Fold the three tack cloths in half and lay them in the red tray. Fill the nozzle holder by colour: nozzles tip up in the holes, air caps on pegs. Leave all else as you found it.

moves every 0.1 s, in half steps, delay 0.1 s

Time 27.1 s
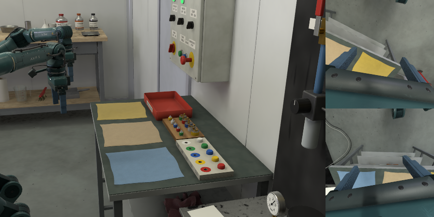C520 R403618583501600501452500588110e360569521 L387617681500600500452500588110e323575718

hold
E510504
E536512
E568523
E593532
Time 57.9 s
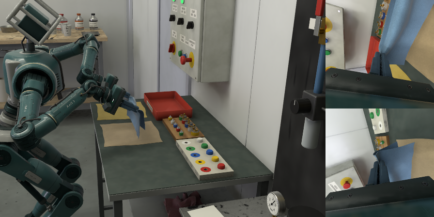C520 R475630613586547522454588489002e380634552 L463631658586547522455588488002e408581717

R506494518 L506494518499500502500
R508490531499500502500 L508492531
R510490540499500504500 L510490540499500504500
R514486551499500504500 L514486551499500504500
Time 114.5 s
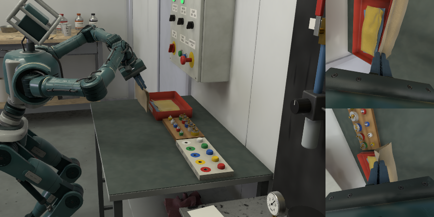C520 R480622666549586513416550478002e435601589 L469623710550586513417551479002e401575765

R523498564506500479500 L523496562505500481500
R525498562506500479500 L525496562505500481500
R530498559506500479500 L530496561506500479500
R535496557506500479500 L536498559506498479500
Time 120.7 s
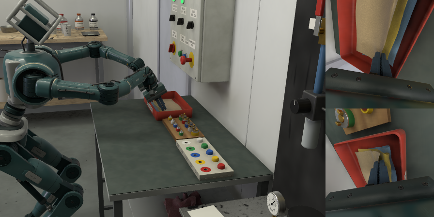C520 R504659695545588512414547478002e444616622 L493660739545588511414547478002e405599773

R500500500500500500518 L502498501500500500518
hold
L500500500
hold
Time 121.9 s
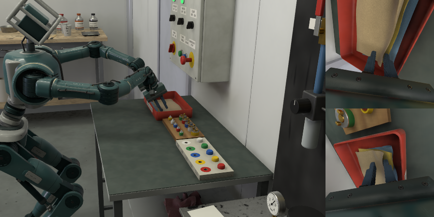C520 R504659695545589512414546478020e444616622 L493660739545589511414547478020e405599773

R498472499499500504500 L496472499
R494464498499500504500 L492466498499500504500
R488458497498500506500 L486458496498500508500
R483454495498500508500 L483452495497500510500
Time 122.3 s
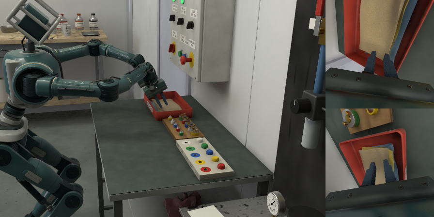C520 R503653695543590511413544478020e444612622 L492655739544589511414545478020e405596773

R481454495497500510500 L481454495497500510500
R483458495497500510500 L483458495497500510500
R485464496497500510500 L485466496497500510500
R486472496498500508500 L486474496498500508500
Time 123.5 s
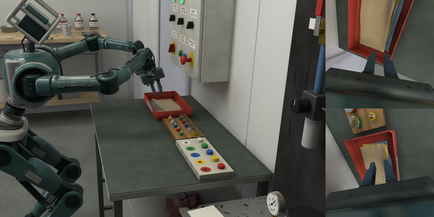C520 R497639693533594509409534477026e444605624 L486640737533594508409534476020e403589773

R494502498504512501500 L480498513499500502500
R492500498506516502500 L473498518
R490500497508522502500 L463498523
R486500496510528503500 L455498530499500502500
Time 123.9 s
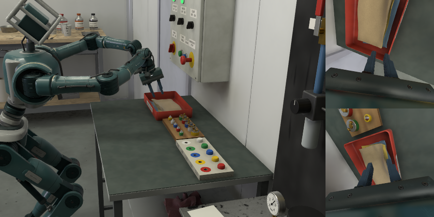C520 R496639693533594509407534487034e444606623 L481640740533594508409534476020e401589776

R485502496510530503500 L453498531499500504500
R486502496510530503500e500498492 L453498531
R486502496510530503500 L452498533499500504500
R486502496512530503500 L450498533
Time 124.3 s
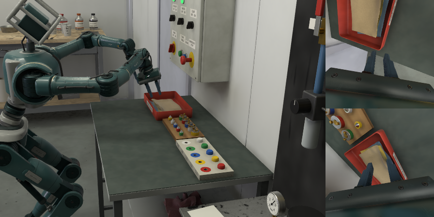C520 R493640692533594508406532511034e444606621 L471639747531595508408532476020e393588786

R486504496512530503500 L450498533499500504500
R486502496510530503500 L452498533501500504500
R485500496510530503500 L452496533499500504500
R486500496512530503500 L451496531499500504500e455496530
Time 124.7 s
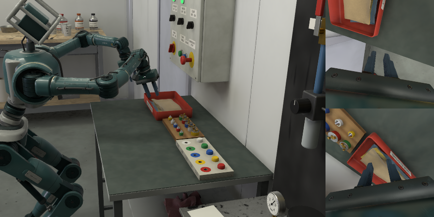C520 R490640691533594509410529531034e444608619 L462639753529595507408530476020e385588794

R486502496512530503500 L451498531499500504500
R486502496509530504500 L453498531499500504500
R486502496509532504500 L452498533499500504500
R486502496510532503500 L450498533
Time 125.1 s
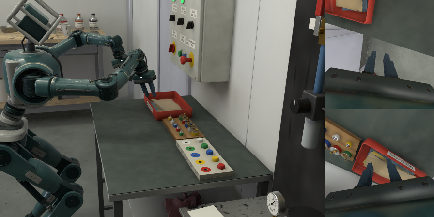C520 R487640690533594508420523555034e444610618 L450638761527596506407528476020e375588800

R487502495510530503500 L450498533501500504500
R485502496512530503500e499504489 L452496533
R485502496512530503500e499504489 L452496533499500504500
R486502496510530503500e500502494 L450498533
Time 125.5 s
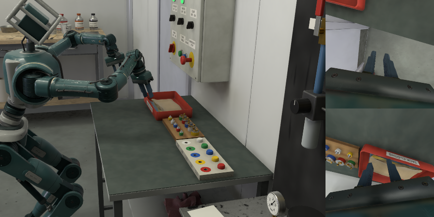C520 R484641689533594509433517572034e444611616 L441638767525597507406526476020e365590806

R486502496510530503500 L451498531499500504500
R486500496512530503500 L453498531499500504500
R486502496512530503500 L452498533499500504500
R486502496510530503500 L452498533499500504500
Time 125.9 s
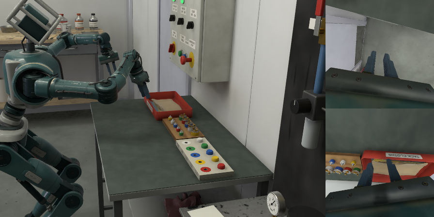C520 R481641689533594509450509586034e444612615 L430637774523597506406524476020e354593810

R486502496508528502500 L455498530
R488502497508524502500 L462498525
R492500498508518502500 L470498519499500502500
R494500498506512502500 L478498513
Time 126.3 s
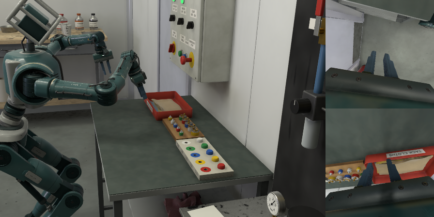C520 R479641688533594508469503595034e443614614 L421637780522597505406522476020e343597812

R496500499502508501500 L488500507
L495500503501500502500
R500500500
hold
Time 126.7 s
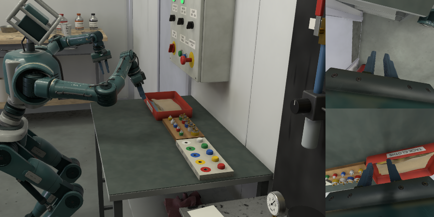C520 R478641688533594508475500597034e443614614 L418636782520598505405521476020e340598812

hold
B500499500
B501496500
L500500500 B502491500
B502487500
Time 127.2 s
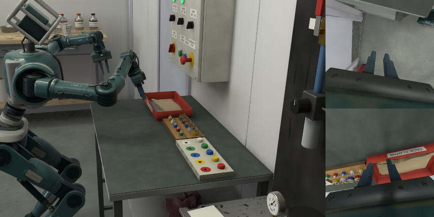C520 R478641687533594508475500597034e444614613 L418636781520598505405521476020e341598811

B503483500
B504479500
B505475500
B505472500
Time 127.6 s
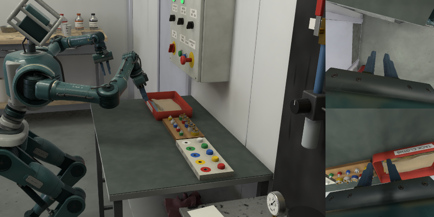C520 R482641680533594508475500597034e446614607 L422637774520598505405521476020e344598805

B505470500
B506467500
B507465500
B507463501
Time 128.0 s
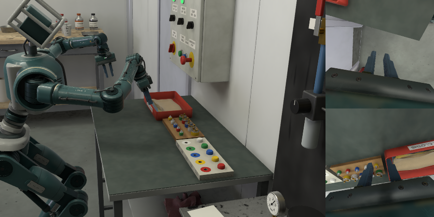C520 R487641667533594508475500597034e452614595 L427636762520598505405521476020e349598793

B507463501
B507462500
B507461500
B507461500
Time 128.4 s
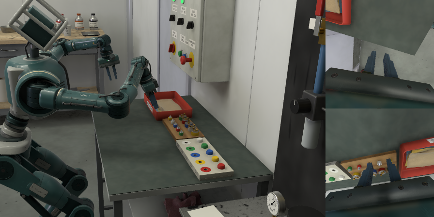C520 R494641652533594508475500597034e459614580 L434637747520598505405521476020e356598778

B507462500
B507464500
B507466500
B506468500
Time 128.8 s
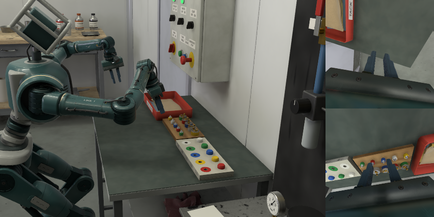C520 R501641638533594509475500597034e466614565 L441636732520598506405521476020e363598763

B505470500
B505473500
B505476500
B504480500
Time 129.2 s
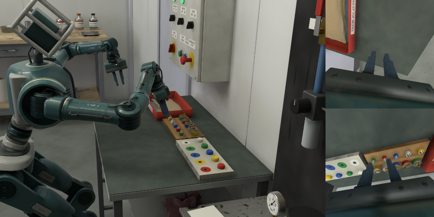C520 R507641626533594509475500597034e472614553 L447636721520598506405521476020e369598751

B503484501
B502488500
B501492500
hold
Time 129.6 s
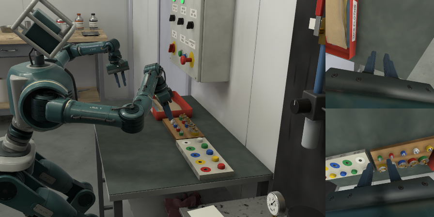C520 R509641620533594509475500597034e475614547 L449636715520598506405521476020e372598745

hold
hold
hold
hold
R506504502
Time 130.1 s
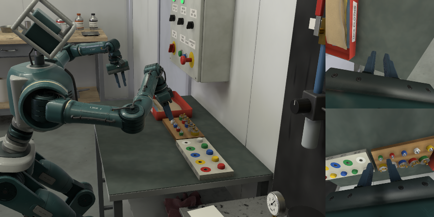C520 R509641620533594509475500597034e475614546 L449636715520598506405521476020e372598744

R512508503
R518514503
R524518504
R530522506
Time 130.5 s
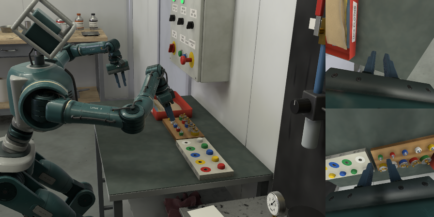C520 R511642620533594508475500597034e475615547 L449636715520598505405521476020e372598744

R533526507
R531524506
R528520505
R521514506
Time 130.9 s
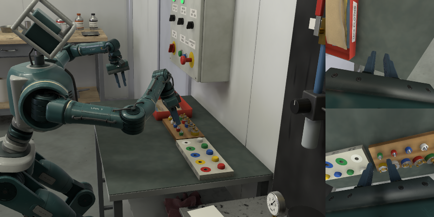C520 R518648622533594508475500597034e475617549 L449636715520598506405521476020e372598744

R514510502
R508504500
hold
R499500502
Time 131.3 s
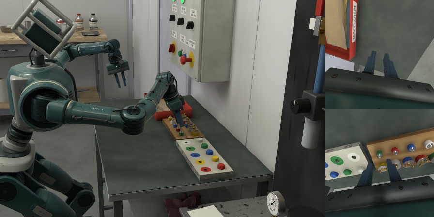C520 R522650622533594508475500597034e475618550 L449636715520598506405521476020e372598744

hold
hold
hold
R500504500
R502508501
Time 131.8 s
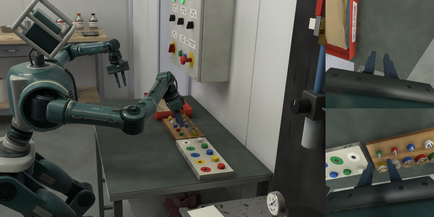C520 R522650622533594509475500597034e475618551 L449636715520598505405521476020e372598744

R504514501
R504518501
R504522501
R504526501
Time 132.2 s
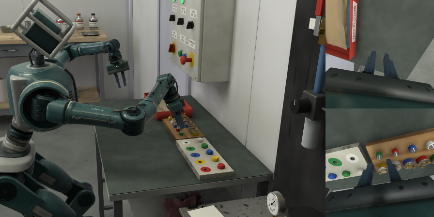C520 R522653623533594509475500597034e475619551 L449636715520598505405521476020e372598744

R504528501
R502528501
R502526501
R502520501
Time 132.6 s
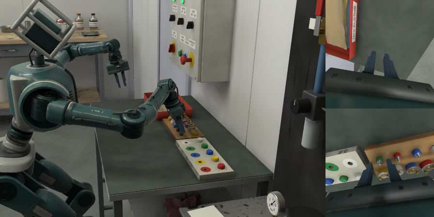C520 R523659623533594508475500597034e475622551 L449636715520598505405521476020e372598744

R500514500
R498510499
R500506500
hold
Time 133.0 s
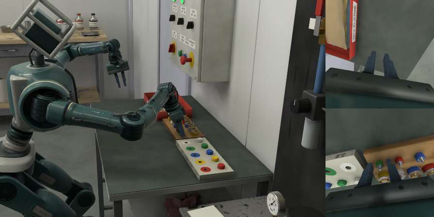C520 R523662623533594508475500597034e474623551 L449636715520598505405521476020e372598744

hold
hold
R500500500500500500497
hold
R500500500500500500497
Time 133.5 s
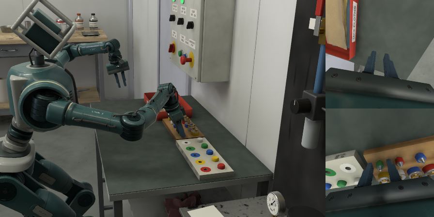C520 R523662623533594508475500597034e474624551 L449636715520598505405521476020e372598744

hold
R500500500500500500497
hold
R500500500500500500497
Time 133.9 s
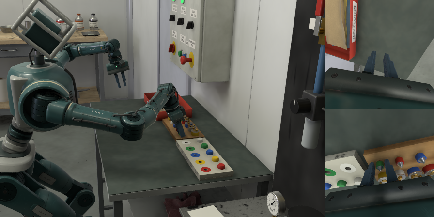C520 R523662623533594508475500597025e474624551 L449636715520598505405521476020e372598744

hold
R500500500500500500497
hold
R500500500500500500497
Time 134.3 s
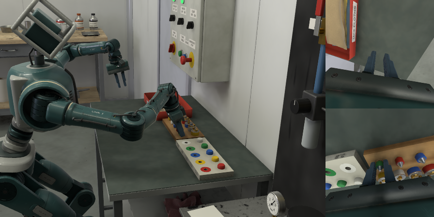C520 R523662623533594508475500597019e474624551 L449636715520598505405521476020e372598744

hold
R500500500500500500497
R500500500500500500497
R500500500500500500497
R500500500500500500497
R500500500500500500497
R500500500500500500497
R500500500500500500497
R500496500500500500497
R500490500500500500497
R500482500500500500497
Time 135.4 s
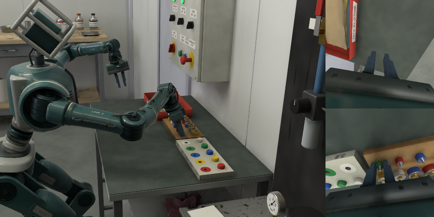C520 R523662623533594508475500597018e474624551 L449636715520598505405521476020e372598744

R499476502500500500497
R499472502500500500497
R500470500500500500497e504478501
R500474500500500500497
